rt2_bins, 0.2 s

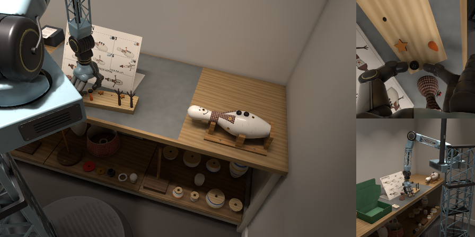R 384 440 36, -1 0 -100, -98 -21 1, 33, tips 0 -29 158, 30 125 157, 0 27 160, -30 123 159. Base. Camera 23 -619 961, 48 51 -71, 79 -61 10

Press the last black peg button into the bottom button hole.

0 128 127 126 128 128 128 199 128 128 128 128 128 128 128 128 128 128 128 128 128 128 128
